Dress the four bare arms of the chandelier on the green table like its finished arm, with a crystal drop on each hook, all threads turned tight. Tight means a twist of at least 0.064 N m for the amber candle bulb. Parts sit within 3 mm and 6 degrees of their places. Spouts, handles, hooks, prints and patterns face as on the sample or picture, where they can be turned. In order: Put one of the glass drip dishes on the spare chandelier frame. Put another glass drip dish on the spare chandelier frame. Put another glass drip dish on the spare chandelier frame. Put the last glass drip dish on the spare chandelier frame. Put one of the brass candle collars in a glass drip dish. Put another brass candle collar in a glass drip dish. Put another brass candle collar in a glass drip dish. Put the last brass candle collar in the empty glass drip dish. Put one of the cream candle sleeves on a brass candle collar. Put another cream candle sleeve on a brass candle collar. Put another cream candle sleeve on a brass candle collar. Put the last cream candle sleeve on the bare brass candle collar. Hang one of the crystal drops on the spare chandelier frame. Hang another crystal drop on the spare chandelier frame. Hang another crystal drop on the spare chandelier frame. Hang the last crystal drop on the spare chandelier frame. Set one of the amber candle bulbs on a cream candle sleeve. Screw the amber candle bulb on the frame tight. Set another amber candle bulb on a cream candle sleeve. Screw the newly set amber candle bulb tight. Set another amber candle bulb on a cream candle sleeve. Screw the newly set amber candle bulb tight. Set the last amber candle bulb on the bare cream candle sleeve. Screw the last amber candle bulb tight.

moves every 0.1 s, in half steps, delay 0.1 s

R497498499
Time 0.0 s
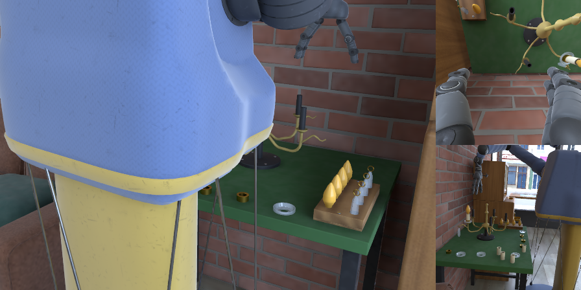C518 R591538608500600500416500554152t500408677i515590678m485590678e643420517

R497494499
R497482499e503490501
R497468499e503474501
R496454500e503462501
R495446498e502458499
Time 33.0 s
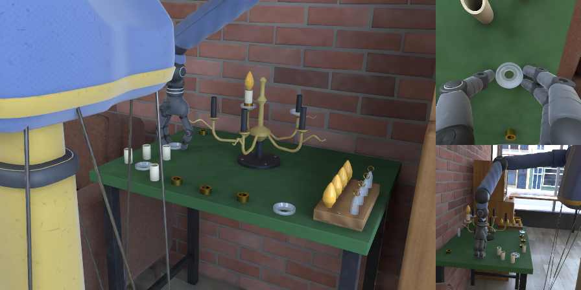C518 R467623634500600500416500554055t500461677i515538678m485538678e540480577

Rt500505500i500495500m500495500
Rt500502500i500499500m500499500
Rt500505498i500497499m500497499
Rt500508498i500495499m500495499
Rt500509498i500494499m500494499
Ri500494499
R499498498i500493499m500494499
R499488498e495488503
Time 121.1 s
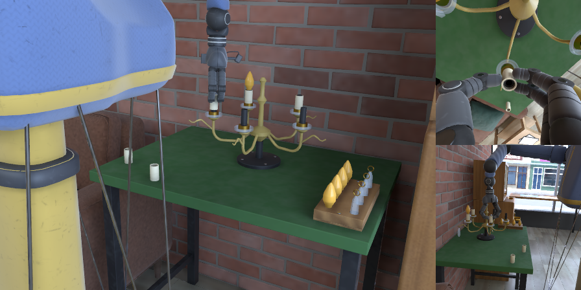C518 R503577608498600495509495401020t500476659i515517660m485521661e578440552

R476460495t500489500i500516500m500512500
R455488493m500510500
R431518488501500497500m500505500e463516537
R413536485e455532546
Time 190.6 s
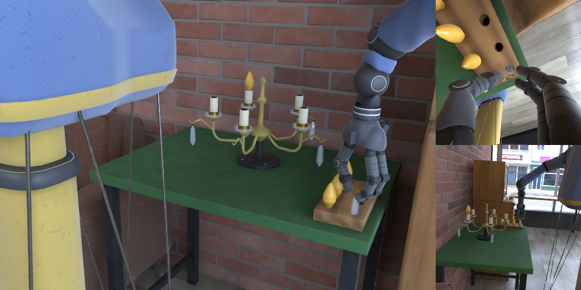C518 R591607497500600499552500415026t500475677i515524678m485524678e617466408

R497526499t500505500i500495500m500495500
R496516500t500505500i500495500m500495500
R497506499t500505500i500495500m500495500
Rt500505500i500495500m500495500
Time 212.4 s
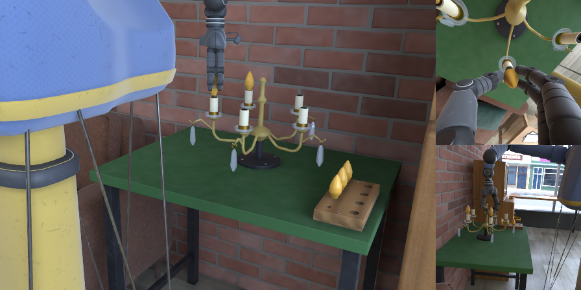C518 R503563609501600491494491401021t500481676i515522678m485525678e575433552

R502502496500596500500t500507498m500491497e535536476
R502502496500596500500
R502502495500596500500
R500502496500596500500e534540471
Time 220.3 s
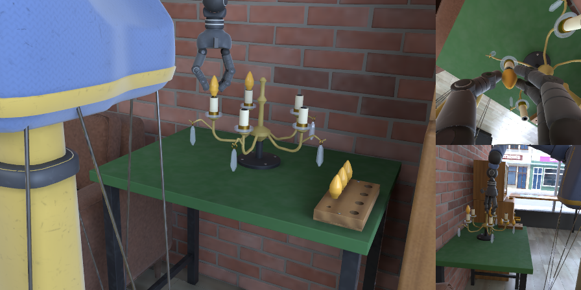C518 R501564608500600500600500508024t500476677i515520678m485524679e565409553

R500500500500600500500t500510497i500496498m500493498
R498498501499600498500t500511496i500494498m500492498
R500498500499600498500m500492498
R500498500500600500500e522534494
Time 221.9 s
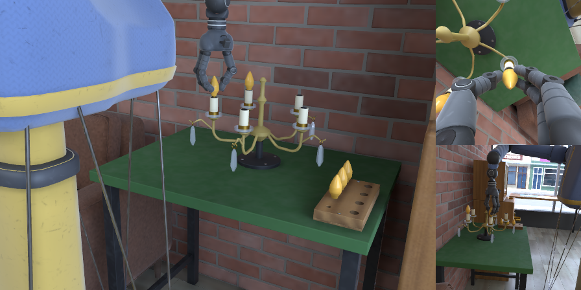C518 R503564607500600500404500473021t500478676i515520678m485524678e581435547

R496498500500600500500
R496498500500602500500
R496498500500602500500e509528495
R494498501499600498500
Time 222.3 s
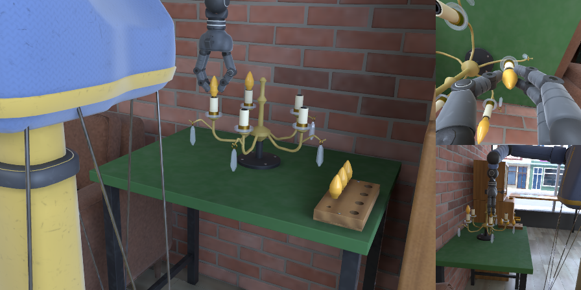C518 R502565607500600500410500544021t500478676i515520678m485523678e584442546

R494498501499600498500
R495498503500602500500e507526496
R497498502500600500500
R497498502499586498500e496496505
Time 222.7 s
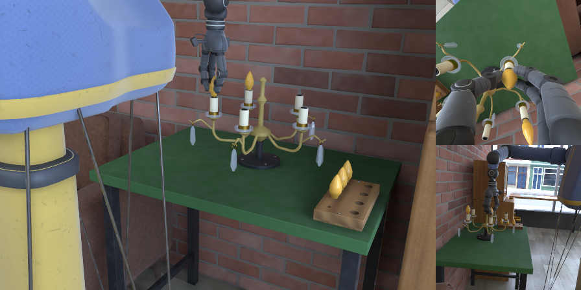C518 R502565607499600500464500593021t500478676i515519678m485523678e585447546

R497498502499568498500e490458506
R497498502502542499500e490458503
hold
R500498500500502500500
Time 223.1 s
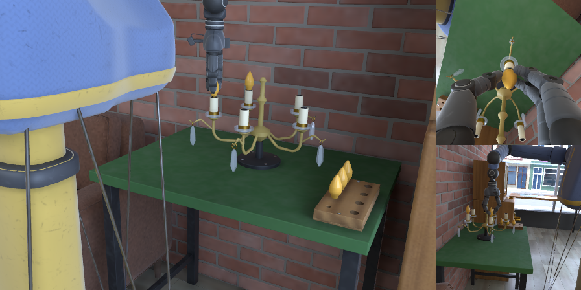C518 R501565607500600500505500600021t500478676i515519677m485523678e583443547

hold
R497498499500500500500
hold
hold
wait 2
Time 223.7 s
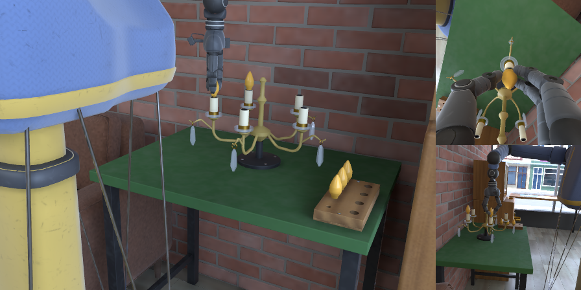C518 R501565607500600500505500600021t500478676i515519677m485523678e583442547

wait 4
Rt500505499i500497500m500495499
R498498501500496500500t500501500i500499500m500499500
R500498500500486500500t500499500i500501500m500501500
R500498500500472500500t500498500i500503500m500503500
R500498500499450498500t500497500i500504500m500504500
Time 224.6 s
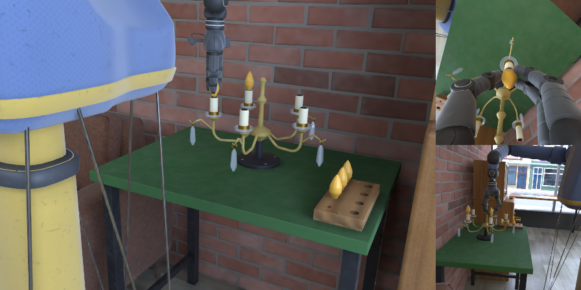C518 R502565607500600500498500600024t500476677i515520678m485524678e583442547

R499498498500430500500t500495500i500507500m500506500e494480501
R499498498500414500500i500507500m500503500
R499498498500406500500i500505500
R497496499500402500500i500502500e494474501
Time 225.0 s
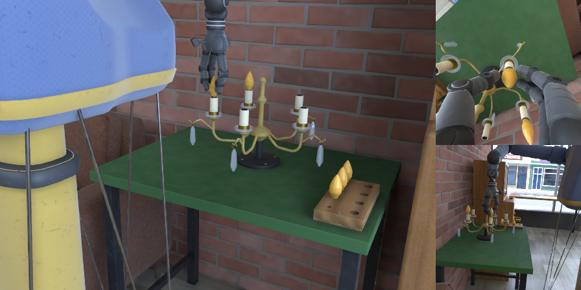C518 R502565607500600500447500585034t500471677i515527678m485529678e582438547

R499498498500402500500
R498496501500402500500
R500498500500402500500e492474502
R499498503501402502500
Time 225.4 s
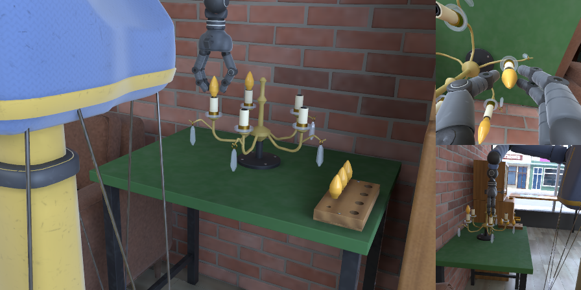C518 R502565607500600500404500529035t500471677i515528678m485529678e580433548

R499498503501402502500e489472501
R498498501500402500500
R498496501502402499500
R497496502502402499500e484470504
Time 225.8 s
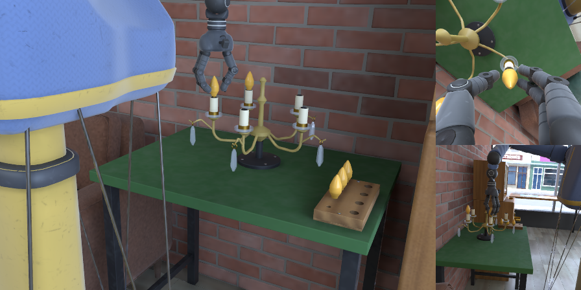C518 R503565607500600500409500459035t500471677i515528678m485529678e577426549

R497498502500400500500
R497496502500398500500e481470506
R496498500500398500500
R494498501501398502500e479472507
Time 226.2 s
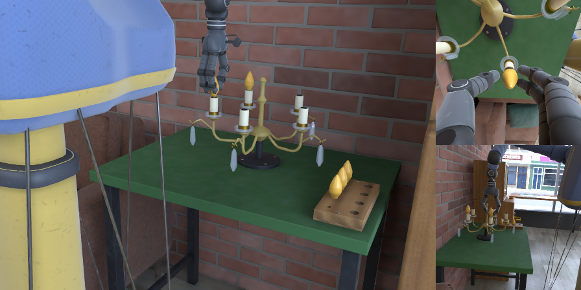C518 R503565608500600500460500408035t500471677i515528678m485529678e573419550

R497498502501398502500
R496498500500398500500e476468507
R493498499500396500500
R493496499500396500500e472468507
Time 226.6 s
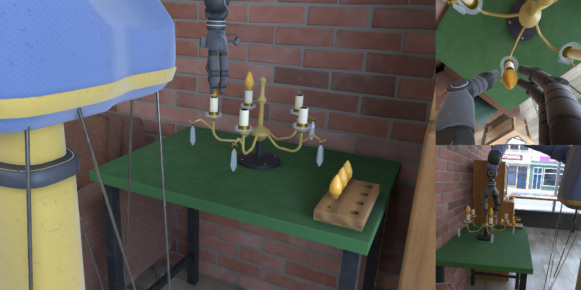C518 R502565608500600500533500406035t500471677i515528678m485529678e568412552

R496496500501398502500
R495498498501398502500e473470506
R496498498500398500500
R495496498502398499500
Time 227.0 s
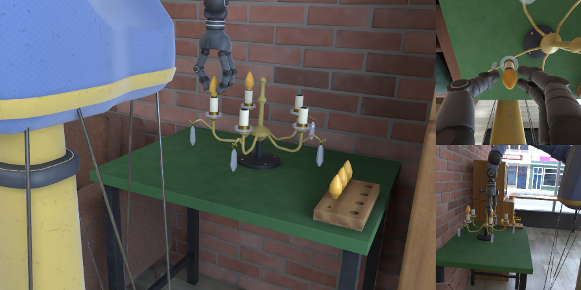C518 R502565608500600500589500454035t500471677i515528678m485529678e561405553

R495496498501398502500e469472506
R496498498500404500500e480482505
R496498498500420500500e509510500
R499498498500444500500e531528494
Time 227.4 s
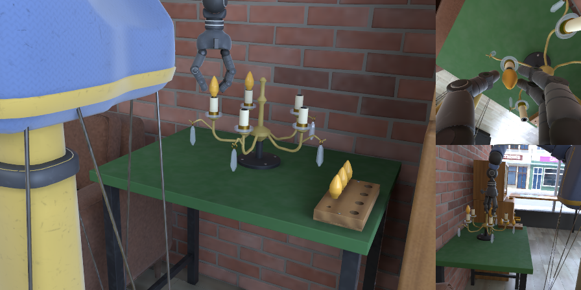C518 R501565608500600500597500524035t500471677i515528678m485529678e554399555

R500498500500474500500
R497498499500492500500
hold
hold
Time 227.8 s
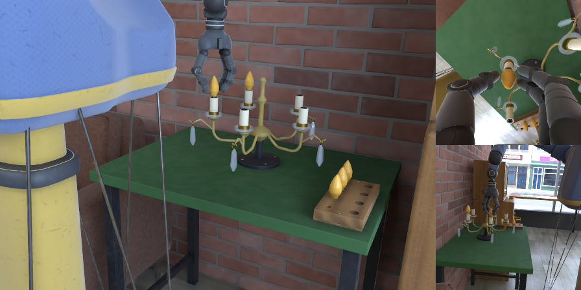C518 R502565608500600500591500542035t500471677i515528678m485529678e558402554

hold
hold
R499500498
R498500497
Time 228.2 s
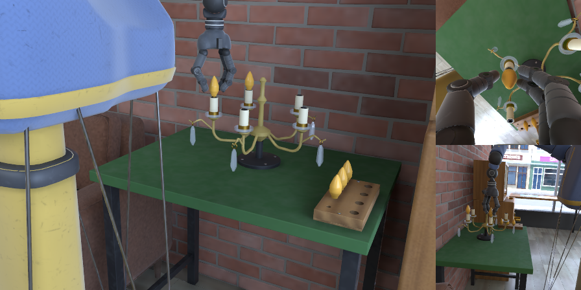C518 R501565608500600500591500541035t500471677i515528678m485529678e558402554

hold
hold
hold
R497498499500504500500t500506500i500495500m500494500e515516498
R497498499500508500500e525526495
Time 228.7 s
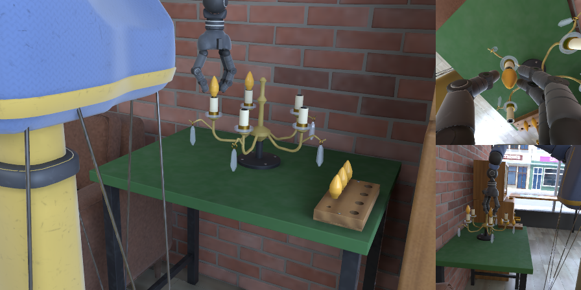C518 R501565607500600500591500541035t500471677i515528678m485529678e558402554

R497498499500512500500t500506500i500495500m500494500e528532496
R498498501500516500500t500506500i500495500m500494500e526530497
R498498501500534500500t500501499i500495500m500499499
R497498502499554498500i500495500
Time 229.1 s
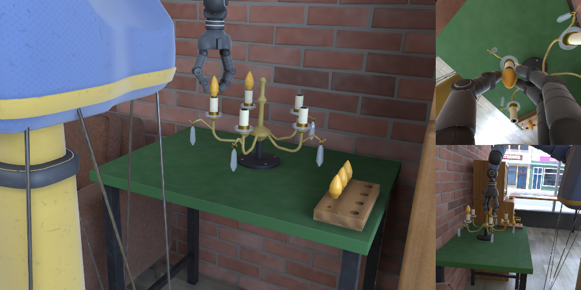C518 R501565607500600500594501534024t500476677i515523678m485523679e563407553

R497498502499576498500t500504499i500499500m500497499
R497498502502592499500t500509498i500498499m500494499
R500498500502598499500t500511497i500496498m500491498
R500498500500600500500t500511496i500494497m500490497e522534494
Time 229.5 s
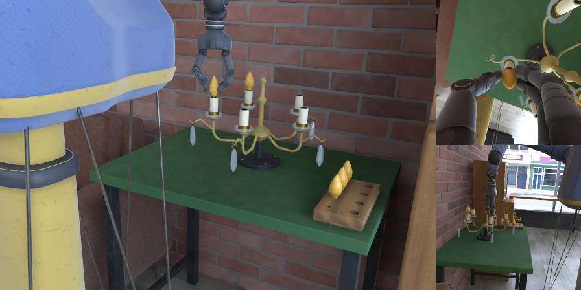C518 R502565608500600500598500482023t500477677i515521678m485523678e568413552

R500500500499600498500
R500498500499600498500i500495498
R500498500500600500500
R501498497500602500500e521532493
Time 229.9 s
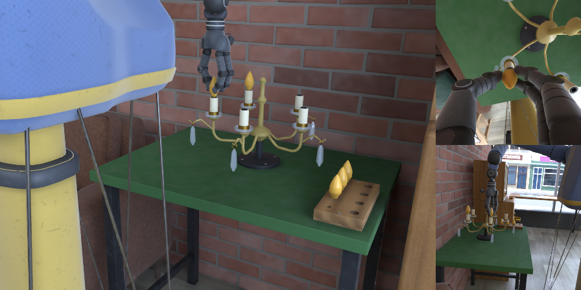C518 R502565608500600500561500421021t500478677i515520677m485522678e573420551

R501498497499602498500
R499498498499600498500
R499498498499600498500
R500498496500600500500e517530493
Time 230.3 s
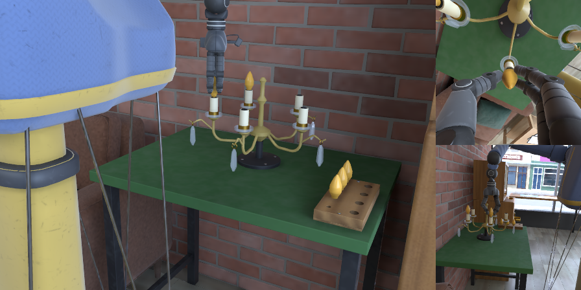C518 R503565608500600500492500400021t500478677i515520677m485522678e577427549

R498498497500598500500
R498498497499592498500e508518498
R498498497499590498500e503512501
R498498497499594498500
